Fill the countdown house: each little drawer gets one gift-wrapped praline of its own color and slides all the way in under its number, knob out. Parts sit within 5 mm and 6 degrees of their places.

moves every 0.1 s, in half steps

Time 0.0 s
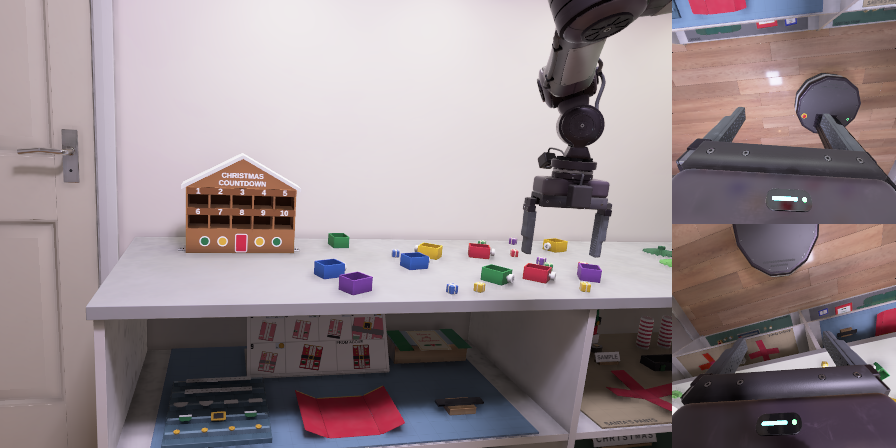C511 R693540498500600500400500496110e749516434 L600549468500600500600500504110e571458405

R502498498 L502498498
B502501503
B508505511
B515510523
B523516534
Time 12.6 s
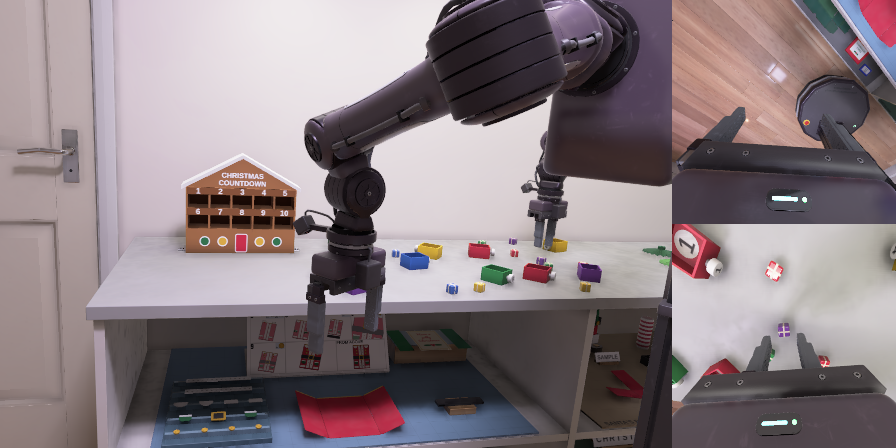C511 R652577611500600500586500552036e696471564 L508576426500600500567500574110e533484361

R503538497
R503544497
R500542498502500502481
R503532497
R502518498500500500500
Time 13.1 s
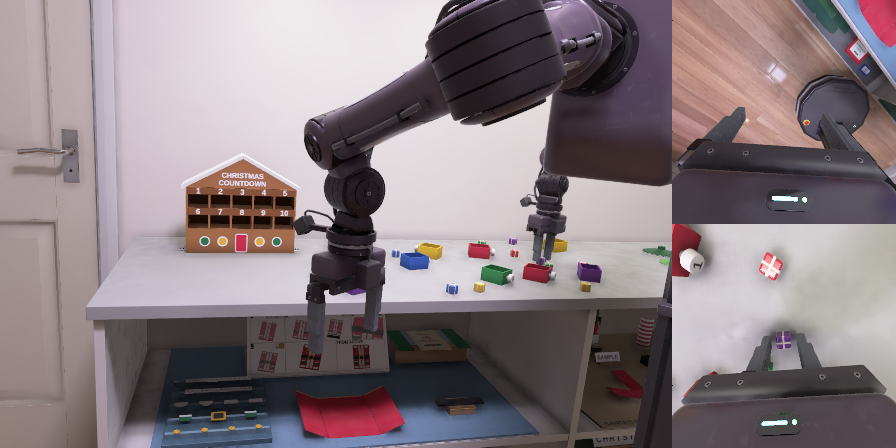C511 R653588610500600500585500552036e693473567 L508576426500600500567500574110e533484361

hold
hold
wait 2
R500498498
hold
hold
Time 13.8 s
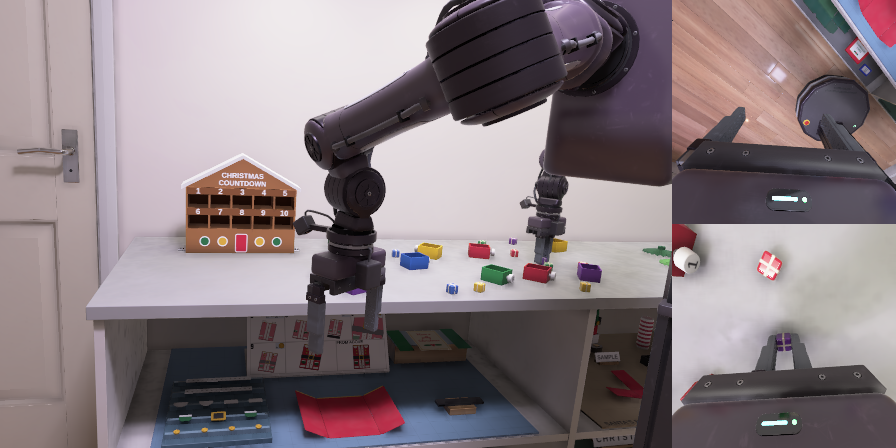C511 R653589610500600500586500552020e692473567 L508576426500600500567500574110e533484361

R500482498
R501464496500498500500
R506454489500494500500
R512450480500488500500
R522452466500476500500
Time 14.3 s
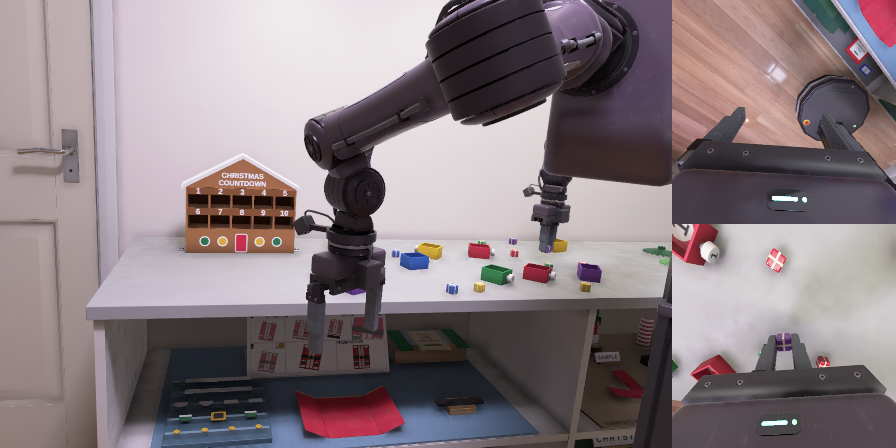C511 R654578608500600500581500558020e697470563 L508576426500600500567500574110e533484361

R533462450500466500500e549492453 Le498498500
R539476443500462500500
R538490439500460500500
R540498437500458500500
R538502439500458500500
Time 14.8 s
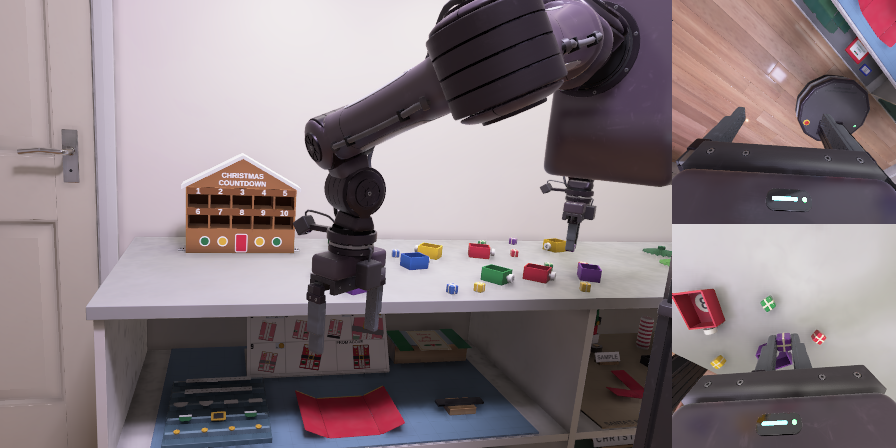C511 R665574591500600500554500584020e710467549 L508576426500600500567500574110e533484361

R537504441498460500500
R536506446498464500500e523490458
R527506461500472500500e517492467
R516504475500482502500
R509502488
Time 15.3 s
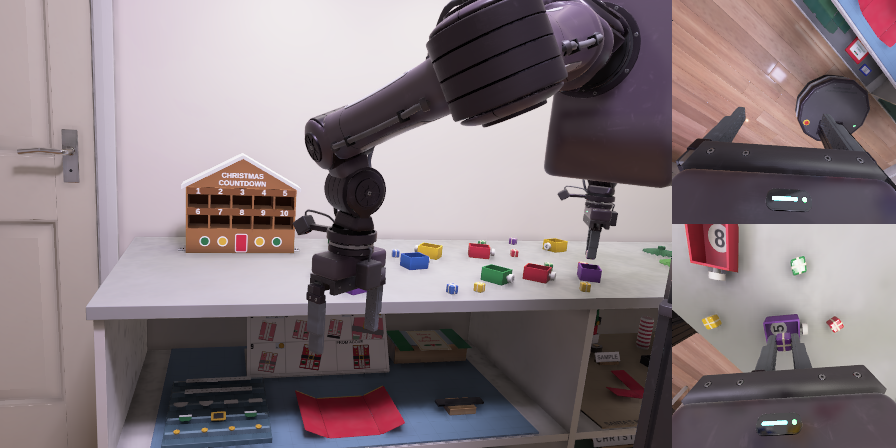C511 R672576581500600500529501596020e715463539 L508576426500600500567500574110e533484361

hold
R500500498
hold
hold
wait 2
R505518497500498498500
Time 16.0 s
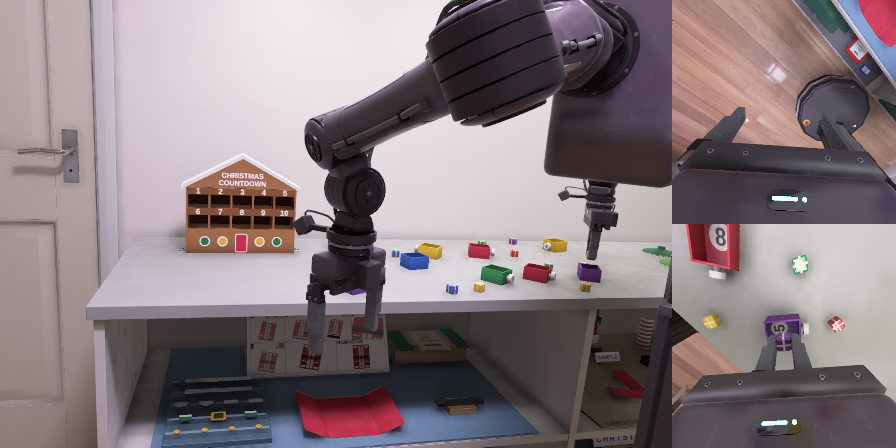C511 R672576580500600499530501595020e715463539 L508576426500600500567500574110e533484361

R507538495
R505546495502498500500
R503542497
R502530498
R500516498500500500506
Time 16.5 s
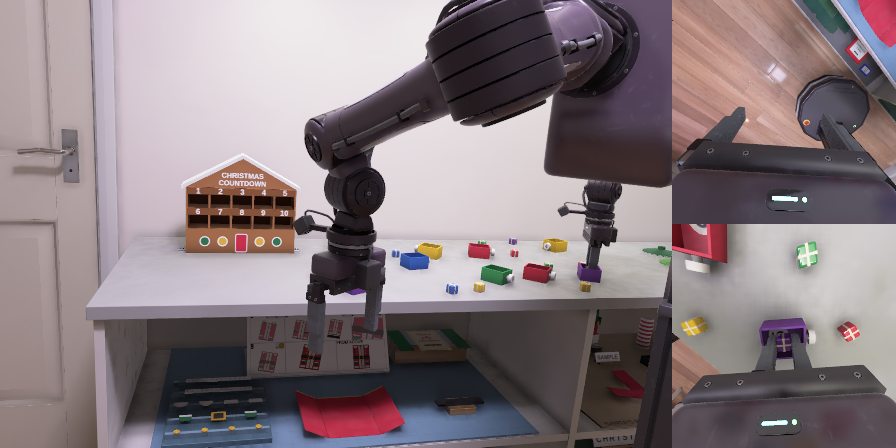C511 R673587580500600500528500596020e712465545 L508576426500600500567500574110e533484361

R500506498
hold
hold
hold
hold
R500482498e509504486
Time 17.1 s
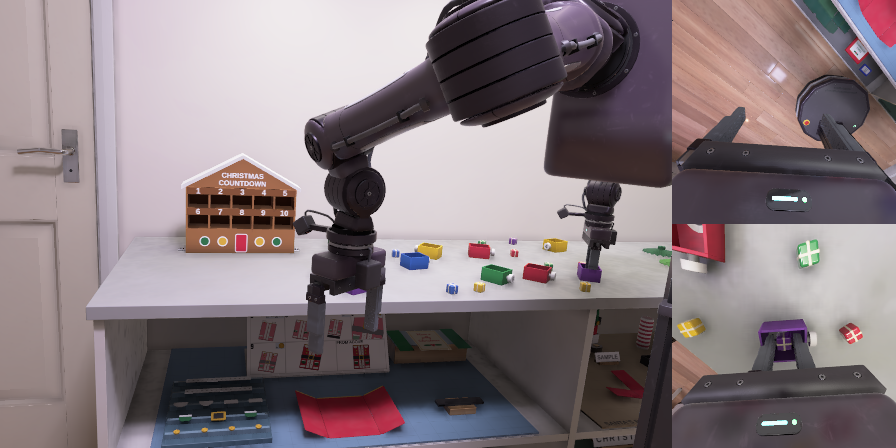C511 R673588580500600500528500596026e712465545 L508576426500600500567500574110e533484361

R500466498e513498476 Le502504500
R500458498e514492474
R501456496500500500510
R496458491501498504500
R489466477501496506500
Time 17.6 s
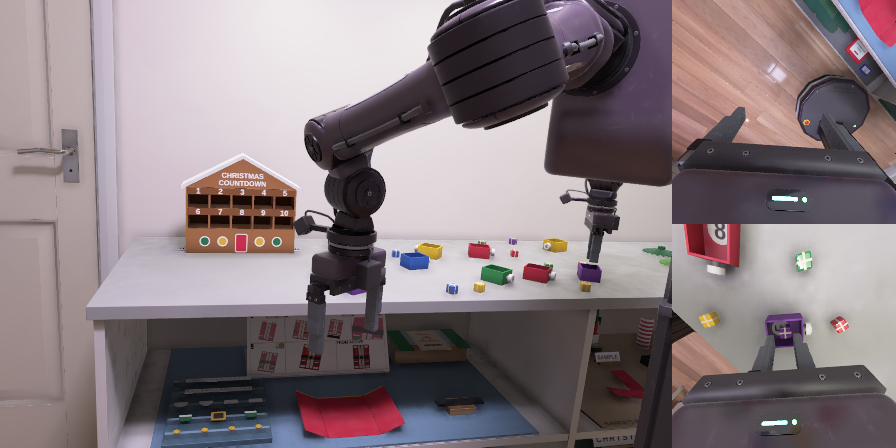C511 R672577579499600501528500596026e716463538 L508576426500600500567500574110e533484361

R479478457501494513500
R470490440502490519500e520492443
R464498429503488523500
R461502426505488524500
R464506429506490522500
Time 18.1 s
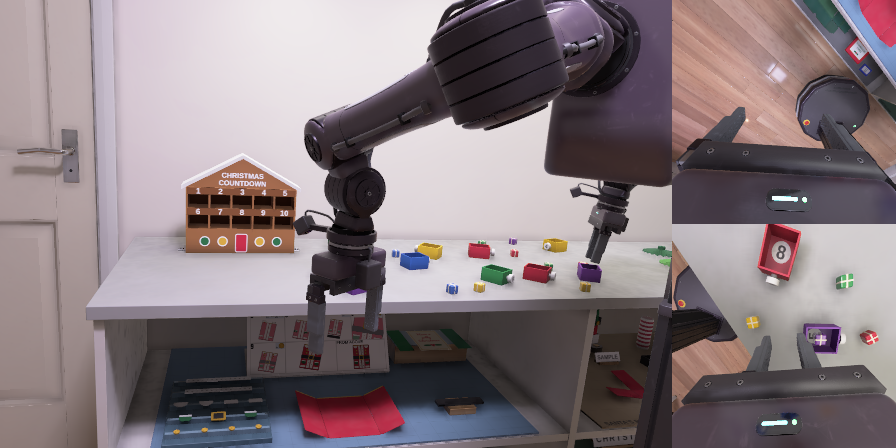C511 R664575563482598502519501598036e721459523 L508576426500600500567500574110e533484361

R467510436506492522500
R476510452502492517500e502484480
R486506470502494511500e498484498
R494504489e497494505
R499502496
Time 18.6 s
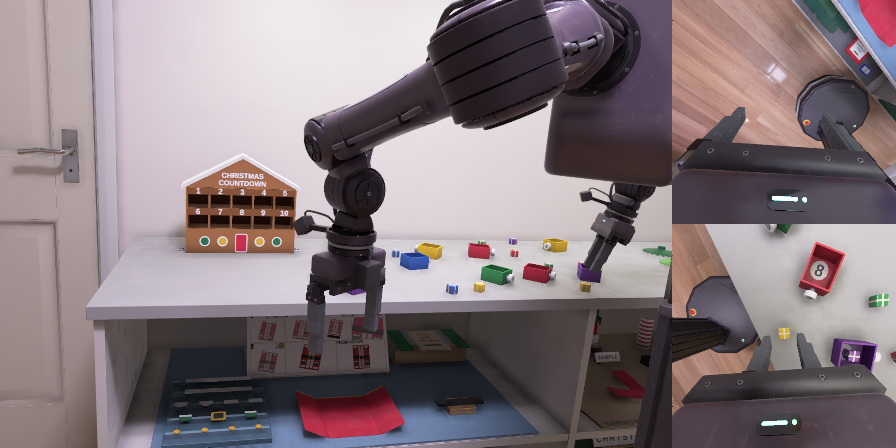C511 R658577552470595504513500599036e721456518 L508576426500600500567500574110e533484361

hold
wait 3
R502500500
hold
R502502500
hold
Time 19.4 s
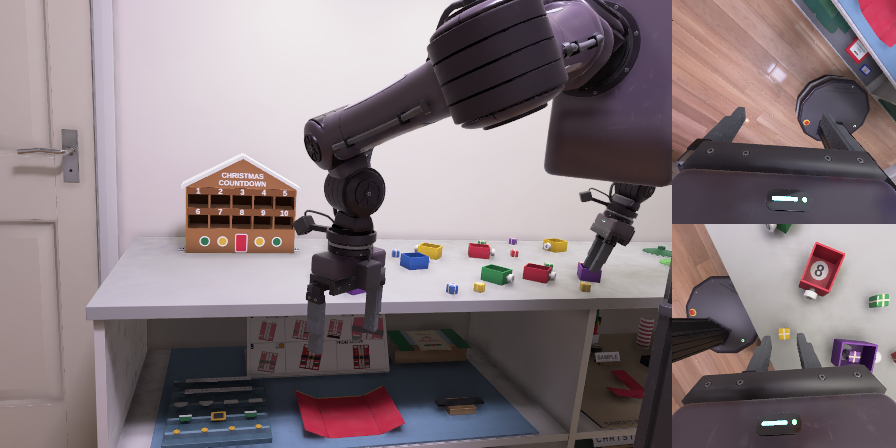C511 R658577552469595504513500599036e721456519 L508576426500600500567500574110e533484361

hold
hold
R496518499
R492536500
R493544503
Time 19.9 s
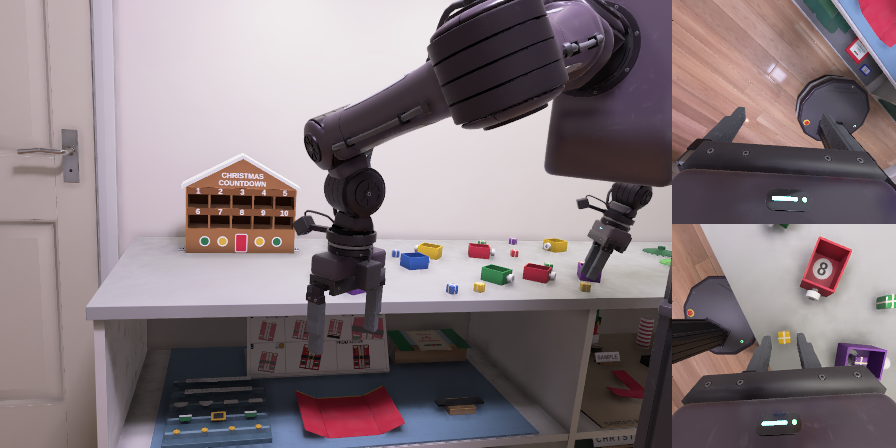C511 R657582552469595504513500599036e721459523 L508576426500600500567500574110e533484361

R498544502500500500481
R498532500e489510541
R500516498e489502530
R502506498e495500513
hold
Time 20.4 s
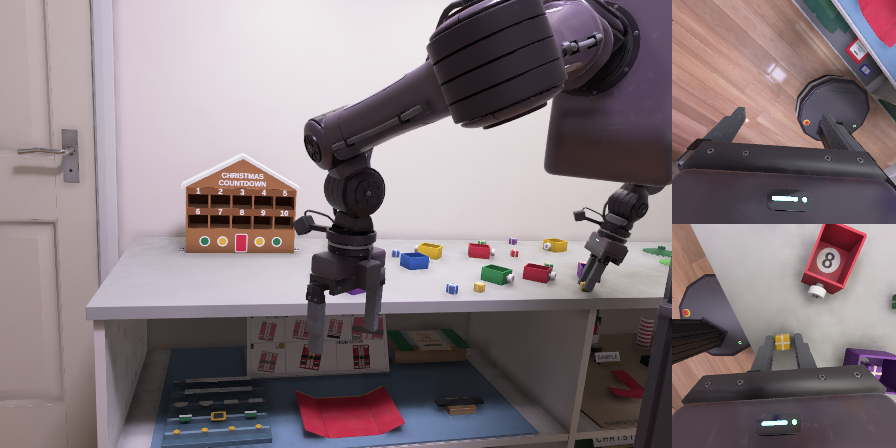C511 R656589552470595504513500599021e718462531 L508576426500600500567500574110e533484361

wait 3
R500500498
hold
hold
R500482498e498484498
R502464500e497466493
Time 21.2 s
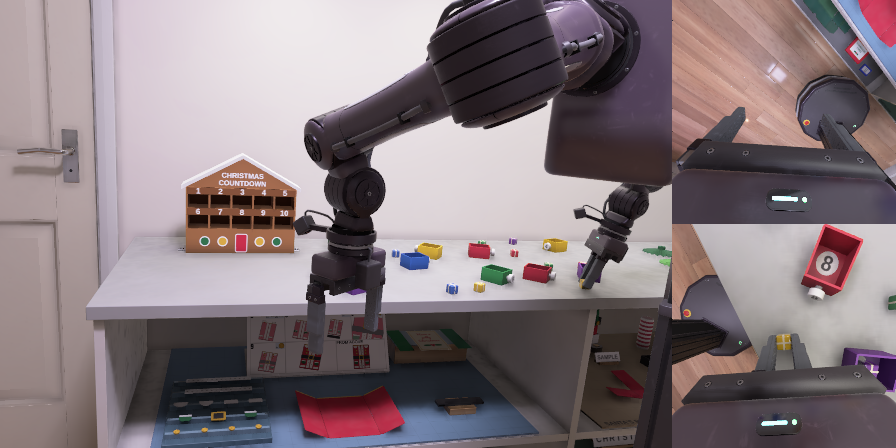C511 R656586552469595504513500599020e718460531 L508576426500600500567500574110e533484361

R506456511500504500500
R508452528500508500500
R515454554500514498500
R522462578498518498500e502498492
R525476593498522498500e500510508
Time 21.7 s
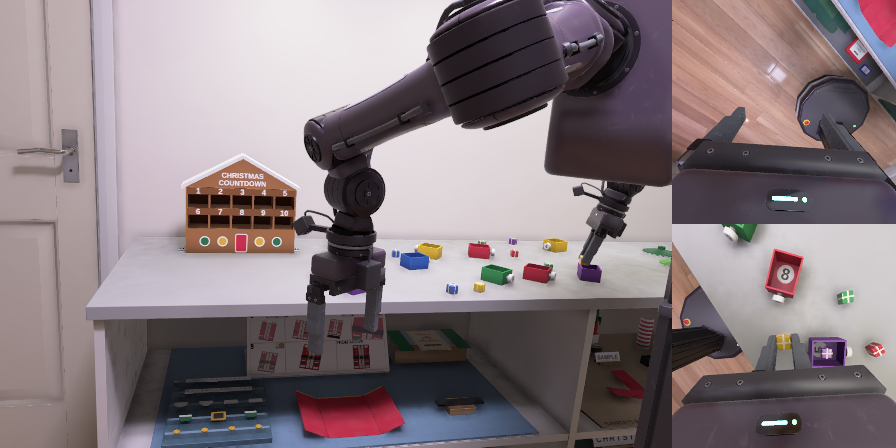C511 R660574567471596507525500597020e719454526 L508576426500600500567500574110e533484361

R526486600500524498500e495518523
R526492600500524498500e493518531
R524494599500524500500e490520537
R526494600500524500500e487522540
R526496598500524498500e484520544
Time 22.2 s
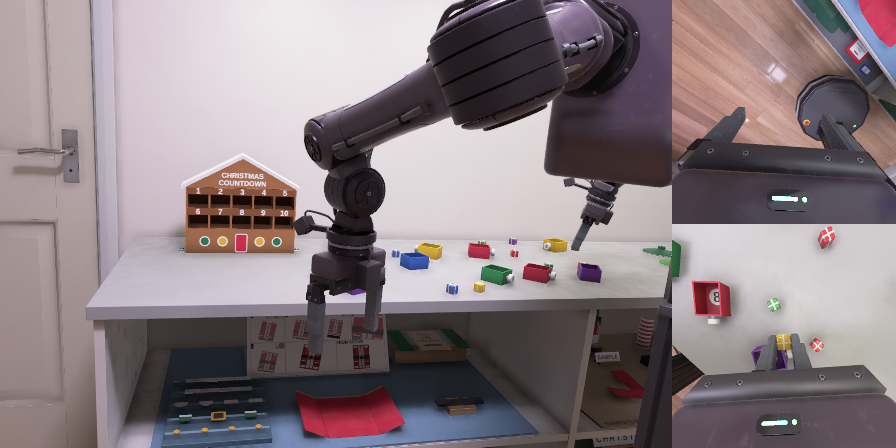C511 R667572595475596513547501588020e717459535 L508576426500600500567500574110e533485361

R526496598500524498500e482520545
R526498600502524500500e480520545
R526500598502524500500e473522549
R528502598502524498500e471522551
R526502598502524498500
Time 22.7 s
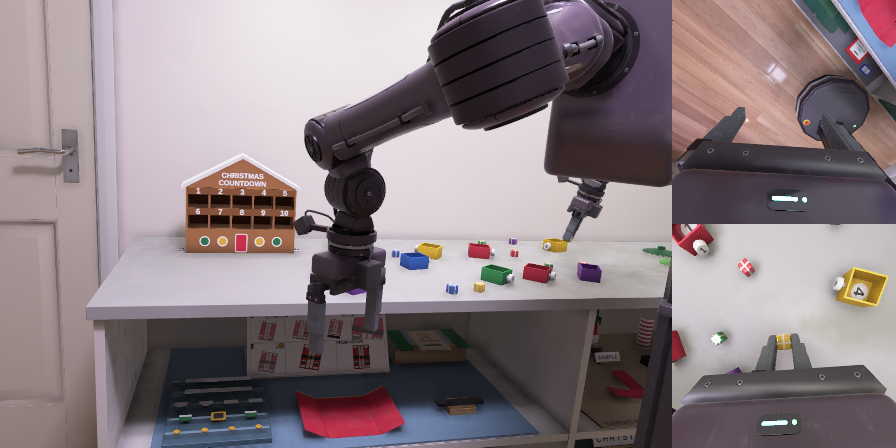C511 R674573623479596519566500575020e710465548 L508575426500600500567500574110e533485361

R526502598502524500500
R526506598502524500500
R526506596502524500500
R525508591504522501500
R523508585504520501500
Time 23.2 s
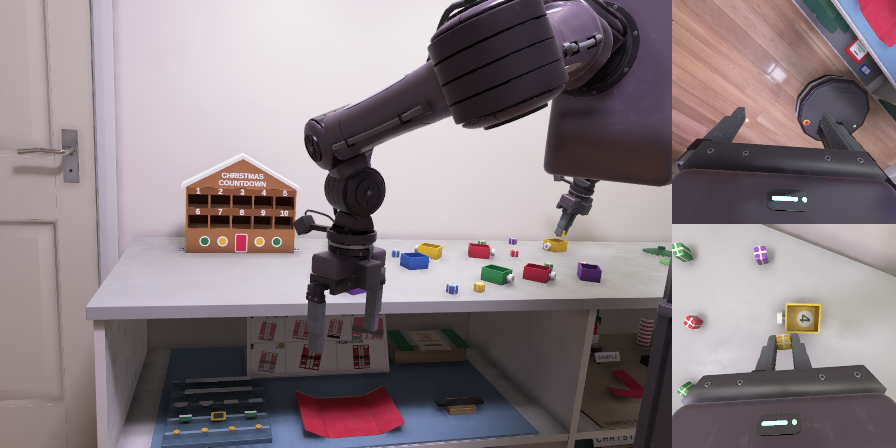C511 R681575650482595524581500559020e696471564 L508575426500600500567500574110e533484361

R518504561502516500500
R510502537502510500500
R507500516
hold
R503496497
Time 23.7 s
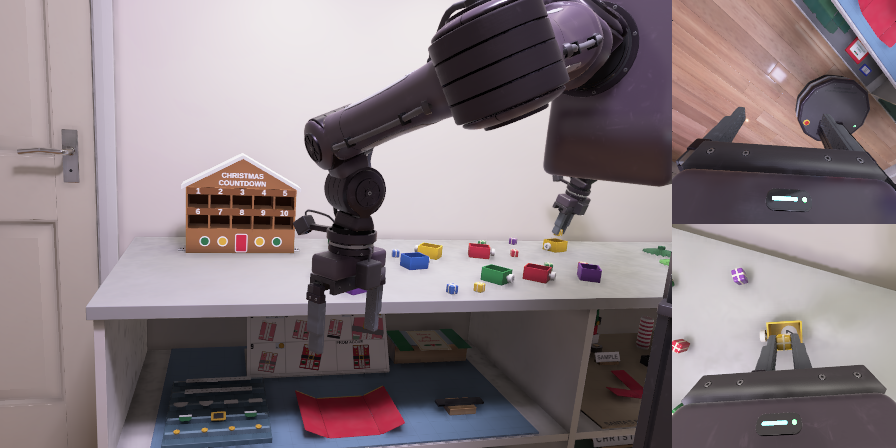C511 R683576658483595526584500554020e686476570 L508575426500600500567500574110e533485361

hold
R500498498
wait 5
R501496496
hold
R499496496
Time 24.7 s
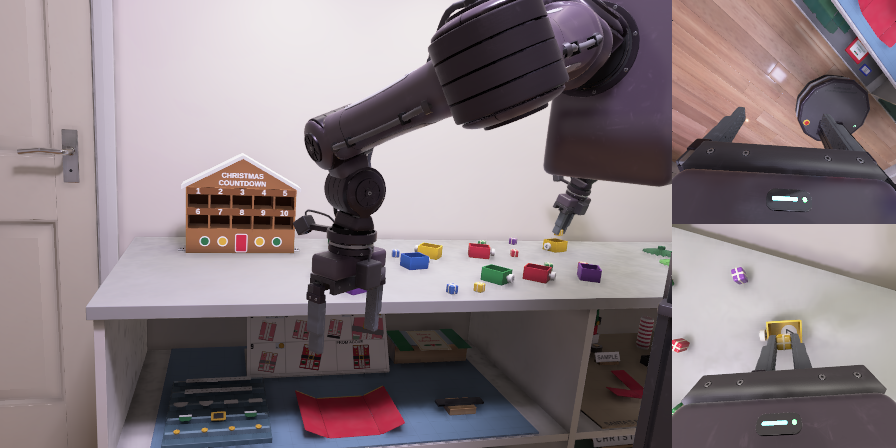C511 R683576657483595526584500554020e687476570 L508575426500600500567500574110e533484361

hold
R500496498
R500500500
R498516502500502500500
R495534503
